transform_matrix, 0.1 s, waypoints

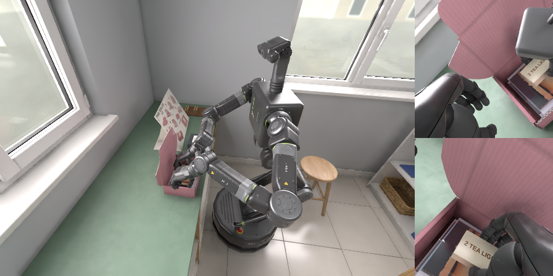R 459 150 824, 2 18 -98, 100 -10 0, 39, tips 15 17 124, 21 72 126, 4 71 125, -12 71 122, -27 70 109. L 440 299 901, 0 0 -100, -94 34 0, 31, tips 15 -24 124, 21 -70 126, 4 -70 125, -12 -70 122, -27 -73 109. Base. Camera 368 871 1611, -3 -79 -61, -100 2 3
right matrix: 0.095 0.995 0.016 0.459 0.978 -0.096 0.184 0.150 0.184 -0.002 -0.983 0.824; gripper: 0.039; thumb: 0.015 0.017 0.124; index: 0.021 0.072 0.126; middle: 0.004 0.071 0.125; ring: -0.012 0.071 0.122; little: -0.027 0.070 0.109
left matrix: -0.343 -0.939 -0.001 0.440 -0.939 0.343 -0.003 0.299 0.003 0.000 -1.000 0.901; gripper: 0.031; thumb: 0.015 -0.024 0.124; index: 0.021 -0.070 0.126; middle: 0.004 -0.070 0.125; ring: -0.012 -0.070 0.122; little: -0.027 -0.073 0.109
base: 0.000 0.000 0.000

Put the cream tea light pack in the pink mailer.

right matrix: 0.068 0.998 0.015 0.461 0.979 -0.070 0.192 0.159 0.192 0.002 -0.981 0.795; gripper: 0.025; thumb: 0.015 0.036 0.121; index: 0.021 0.062 0.123; middle: 0.004 0.067 0.124; ring: -0.012 0.069 0.121; little: -0.027 0.069 0.109
left matrix: -0.349 -0.937 0.004 0.440 -0.937 0.349 -0.001 0.299 -0.001 -0.004 -1.000 0.902; gripper: 0.030; middle: 0.004 -0.069 0.125; little: -0.027 -0.072 0.109
base: 0.000 -0.001 0.000
